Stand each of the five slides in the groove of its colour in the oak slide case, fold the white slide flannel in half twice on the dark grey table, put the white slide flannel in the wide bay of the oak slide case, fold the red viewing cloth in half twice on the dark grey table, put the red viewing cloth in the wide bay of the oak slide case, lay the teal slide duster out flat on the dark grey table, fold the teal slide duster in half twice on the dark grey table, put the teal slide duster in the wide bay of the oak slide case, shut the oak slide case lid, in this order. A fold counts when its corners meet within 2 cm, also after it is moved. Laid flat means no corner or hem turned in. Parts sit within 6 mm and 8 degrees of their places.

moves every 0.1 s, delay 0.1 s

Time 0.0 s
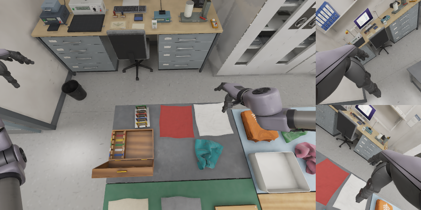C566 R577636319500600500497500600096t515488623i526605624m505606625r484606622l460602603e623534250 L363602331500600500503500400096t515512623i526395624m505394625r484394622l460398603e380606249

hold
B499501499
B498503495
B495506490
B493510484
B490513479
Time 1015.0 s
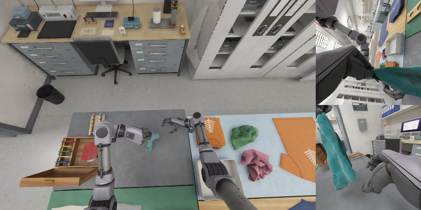C566 R517717296437566459433479571052t515513624i524580626m505581626r489540566l473538559e561651231 L489670277566566535432534565000t515462625i521450626m505451626r488457556l472460551e446656201

hold
hold
hold
hold
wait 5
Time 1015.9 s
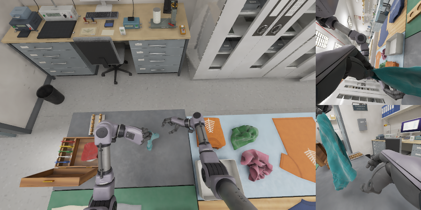C566 R517717296437566459433479571052t515513624i524580626m505581626r489540566l473538559e561651231 L489670277566566535432534565000t515462625i521450626m505451626r488457556l472460551e446656201

R498501497499502501500t500499500i500501500
R496502494498505502500t500496500i500504500m500504500
R495504492497506502500
R495504491497507501500
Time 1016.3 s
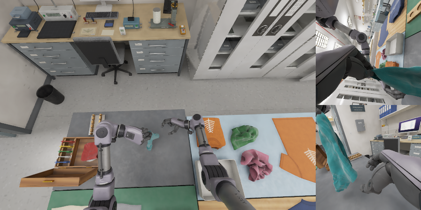C566 R516717295434564461436479574057t515511624i524583626m505583626r489540566l473538559e561652229 L489670277566566535432534565000t515462625i521450626m505451626r488457556l472460551e446656201

R494503491497508502500
R492504490497508502500
R491505491496509502500
R491505492496510502500
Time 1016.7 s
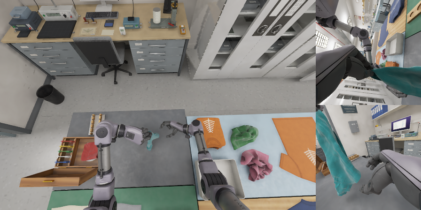C566 R513719291428560466446482582060t515510624i524584626m505584626r489540566l473538559e560654221 L489670278566566534432534565000t515462625i521450626m505451626r488457556l472460551e446656201

R491505492496510503500
R490504493496509503500
R489504494497506502500
R488504495499503501500
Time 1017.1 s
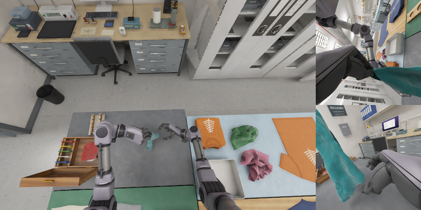C566 R508721288421555473458485590060t515510624i524584626m505584626r489540566l473538559e558655213 L489670277566566534432534565000t515462625i521450626m505451626r488457556l472460551e446656201

R488504496500502500500
R489505496
R489504497
R490503498
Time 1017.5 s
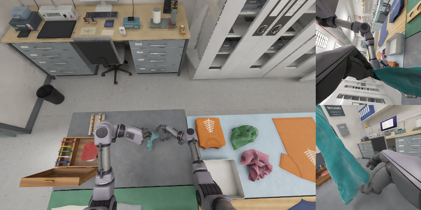C566 R503723286421555474461485591060t515510624i524584626m505584626r489540566l473538559e554655211 L489670277566566535432534565000t515462625i521450626m505451626r488457556l472460551e446656201

R491503498
R492503498
hold
hold
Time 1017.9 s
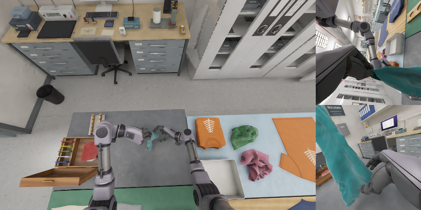C566 R499724285420555474461485591060t515510624i524584626m505584626r489540566l473538559e552655211 L489670277566566535432534565000t515462625i521450626m505451626r488457556l472460551e446656201

hold
R500500500
Rt500503500i500499500m500498500
R500498500t500506500i500496500m500494500
R500496500
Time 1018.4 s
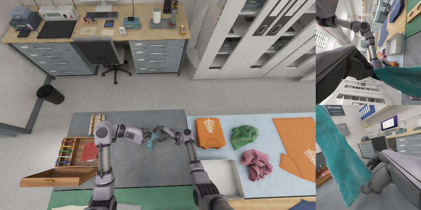C566 R499724285421555474461485591057t515511624i524584626m505583626r489540566l473538559e551655211 L489670277566566535432534565000t515462625i521450626m505451626r488457556l472460551e446656201

R499495500t500505500i500495500m500494500
R499496500t500504500i500495500m500494500
R500497500t500504500i500495500m500494500
R500498500t500504500i499494500m500494500
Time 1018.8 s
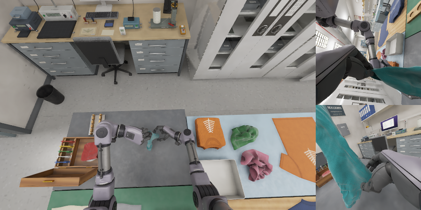C566 R499722286421555474461485591044t515517624i523577626m505575626r489540566l473538559e551655210 L489670277566566535432534565000t515462625i521450626m505451626r488457556l472460551e446656201

Rt500504500i499494500m500494500
R500499500t500504500i499494500m500494500
Rt500504500i499494500m500494500
Rt500504500i499494500m500494500
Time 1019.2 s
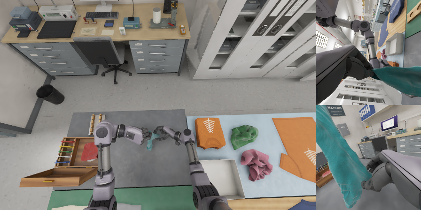C566 R499721285421555474461485591032t515522624i522570626m505567626r489540566l473538559e551655209 L489670277566566535432534565000t515462625i521450626m505451626r488457556l472460551e446656201

Rt500504500i499494500m500494500
Rt500505500i499493499m500494499
Rt500505500i499493499m500493499
Rt500505500i499494500m500494500
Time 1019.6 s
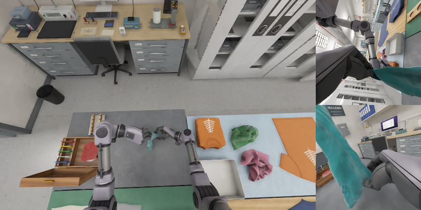C566 R499721285421555474461485591018t515527624i522561625m505559625r489540566l473538559e551655209 L489670277566566535432534565000t515462625i521450626m505451626r488457556l472460551e446656201

Rt500505500m500495500
Rt500505500i500495500m500495500
Rt500505500i499494500m500494500
Rt500505500i499494500m500495500
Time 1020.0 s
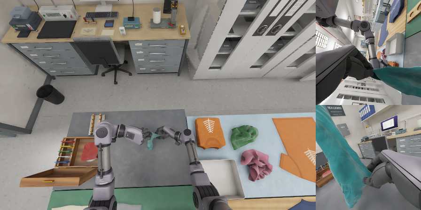C566 R499721286421555474461485591005t515533625i521555626m505552626r489540566l473538559e551655209 L489670277566566535432534565000t515462625i521450626m505451626r488457556l472460551e446656201

Rt500506500i499494499m500495500
Rt500506500i500494499
Rt500508499
Rt501512496i499493497m500493496r500500499
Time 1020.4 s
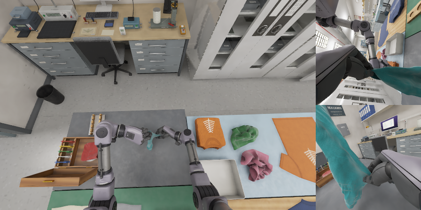C566 R499721286421555474461485591000t514535626i521551626m505550627r489540566l473538559e551655209 L489670277566566535432534565000t515462625i521450626m505451626r488457556l472460551e446656201

Rt502522492i499489495m500489493r500500497l500500497
Rt503529488i499486494m500485491
Rr500500497
Rr500500497l500500498
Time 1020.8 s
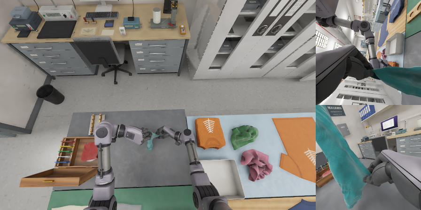C566 R499721286421555474461485591000t514535626i521548625m505550627r489540563l473538557e551655209 L489670277566566535432534565000t515462625i521450626m505451626r488457556l472460551e446656201

Rl500500498 L499500501
R503498501501500499500r500500497l500500498 L498500502498498500500
R506496503501499498500l500501498 L496500503497496501500
R508495504501499498500r500501497l500501498 L495500504496495501500
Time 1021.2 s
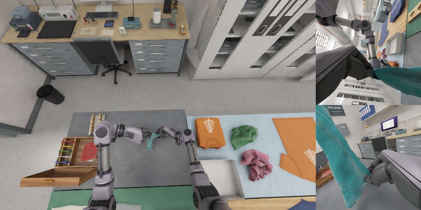C566 R500721286421556475460485591000t514535626i521548625m505550627r489540559l473538554e551655209 L488670278566567535431535563000t515462625i521450626m505451626r488457556l472460551e446656201

R508494505502500498500l500501498 L494499505495494501500
R508493504503500497500r500501498l500501498 L494500505494494501500
R510493504503499497500r500501499 L494500505494493501500
R510492505502499497500r500501499l500501499 L494501506494492501500
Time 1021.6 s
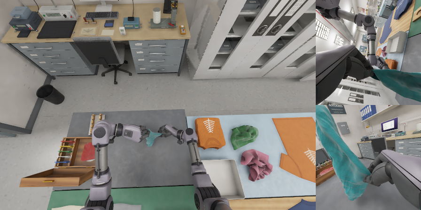C566 R504718288424560476459484590000t514535626i521548625m505550627r488541557l472539552e552656208 L486670280561571535425539554000t515462625i521450626m505452626r488457556l472460551e443656201

R510491505502500497500r500501499 L493501506493492501500
R511490504503500497500 L493502507493492501500
R511489505503499497500 L493502507493492501500
R512488507503499496500 L494502508492491501500
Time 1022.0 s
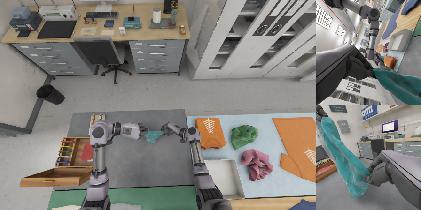C566 R509714290427564478458482589000t514535626i521548625m505550627r488543556l472540551e554656207 L483671283556575534419542540000t515462625i521450626m505452626r488457556l472460551e440656201

R510488507504499496500 L493502508492491501500
R510487505504499496500 L494503508492491502500
R510487505503499496500 L494504508492491502500
R511487506503500496500 L495504508492490501500
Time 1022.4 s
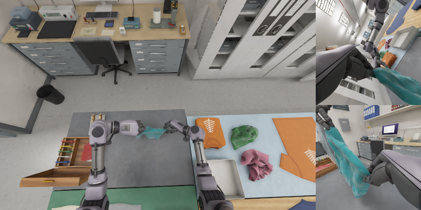C566 R514709293431570480455480587000t514535626i521548625m505550627r488543556l472540551e556656206 L480672286550581532414544523000t515462625i521450626m505452626r488457556l472460551e438656201

R510486506503500496500 L494504509492490501500
R510485505503499496500 L495505509492490502500
R509485506504499496500 L496505509492490502500
R509485506504499496500 L497505508492491501500
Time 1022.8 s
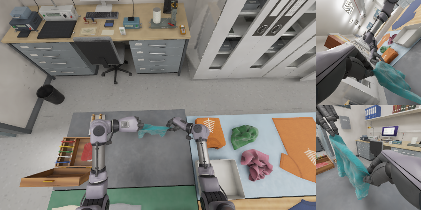C566 R518703295436575483453479586000t514535626i521548625m505550627r488543556l472540551e558656205 L477674290544585528411544505000t515462625i521450626m505452626r488457556l472460551e439656202

R508485505503499496500 L496505508492491501500
R507485506503499496500 L496505509492491502500
R507485505503499497500 L497505509492491502500
R507485505503499497500 L498505509492491501500
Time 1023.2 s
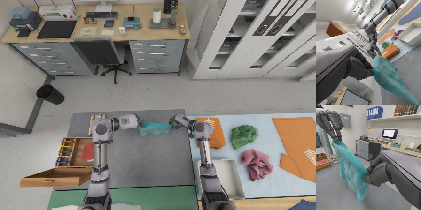C566 R522697298441579487451478584000t514535626i521549625m505550627r488543556l472540551e559656205 L475677294539589523410542487000t515462625i521450626m505452626r488457556l472460551e441656203

R507485505503500496500 L499506509492491501500
R505486505503500496500 L498506508493492502500
R504487504503499497500 L499506507494492502500
R503488502503499497500 L499506506494492501500
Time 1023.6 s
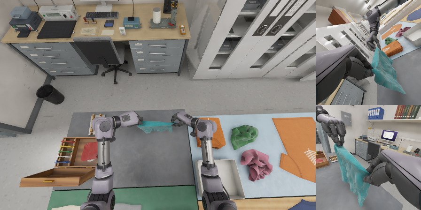C566 R525690300445583490449477583000t514535626i521549625m505550627r488543556l472540551e560656205 L474679297534592517412538471000t515462625i521450626m505452626r488457556l472460551e444656206

R503489500503499497500 L498508504494493501500
R501491499502500498500 L498508502494494502500
R501492499502500498500 L499507501495494501500
R502493499502499497500 L499506501495494501500
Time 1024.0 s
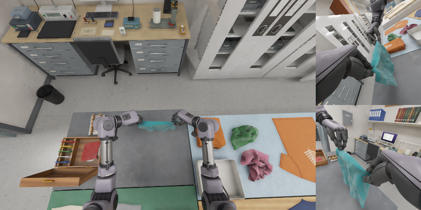C566 R526686300448585493448475582000t514535626i521549625m505550627r488543556l472540551e559656205 L474682298532594513415534461000t515462625i521450626m505452626r488457556l472460551e447656207

R501494499 L499506501496495501500
R501496500501500499500
L500501500
hold
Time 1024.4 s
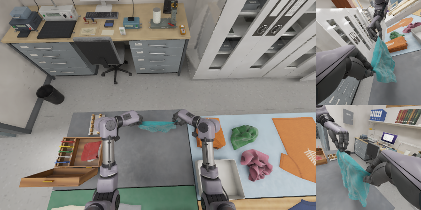C566 R526684300451587494447475581000t514535626i521549625m505549627r488543556l472540551e558656204 L474685299530595510417531453000t515462625i521450626m505452626r488457556l472460551e449656206

R500500500
hold
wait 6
R500500499 L499500499 B501500500
R501500497 L500500497 B503500500
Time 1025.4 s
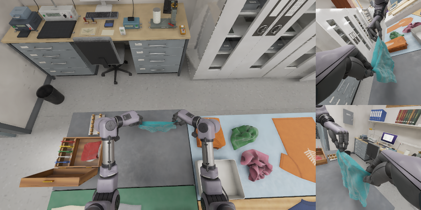C566 R526684300451587494447475581000t514535626i521549625m505549627r488543556l472540551e558656204 L474685299530595510417531453000t515462625i521450626m505452626r488457556l472460551e449656206

R501500496 L500500496 B504501500
R501500495 L501500495 B505501500
R501500493 L500500493 B507501500
R502500491 L501500491 B508501500
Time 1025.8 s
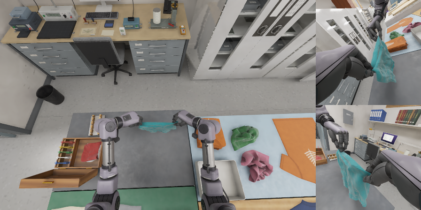C566 R526684299451587494447475581000t514535626i521549625m505549627r488543556l472540551e559656203 L474685297530595510417531453000t515462625i521450626m505452626r488457556l472460551e449656205

R502499491 L502500491 B510501501
R502500489 L502501489 B511501501
R502500489 L502500489 B512501500
R502500488 L501500488 B512501500
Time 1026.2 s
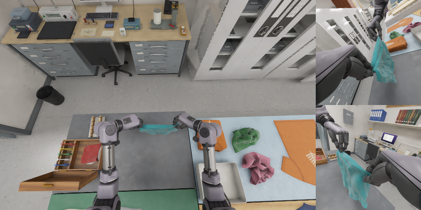C566 R528681297451587494447475581000t514535626i521549625m505549627r488543556l472540551e561653201 L476682296530595510417531453000t515462625i521450626m505452626r488457556l472460551e452653204

R502500486 L501500487 B513502501
R503500486 L502500486 B514502501
R502500485 L502500485 B515502500
R503499485 L503500485 B516502500
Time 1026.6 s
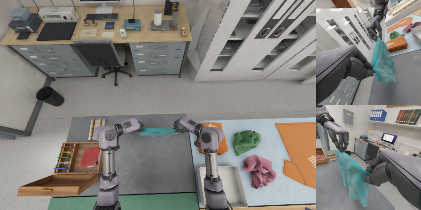C566 R525681294451587493445475580000t514535626i521549625m505549627r488543556l472540551e560652199 L473681291530595510418531452000t515462625i521450626m505452626r488457556l472460551e451652199

R503500483 L502500484 B516502500
R503500484 L502500484 B517502501
R502500483 L502500483 B517502501
R502500484 L502500483 B517502501
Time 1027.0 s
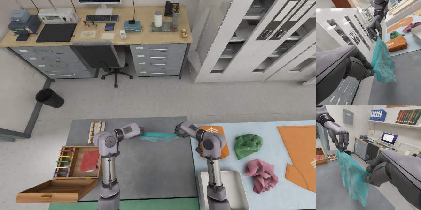C566 R526684282451587494447475581000t514535626i521549625m505549627r488543556l472540551e560653186 L474684281530595510417531453000t515462625i521450626m505452626r488457556l472460551e451654189

R503500483 L502500483 B517502500
R503500483 L503500483499500500500 B517502500
R503500485 L503500485 B516502500
R503500484 L502500485 B515501501
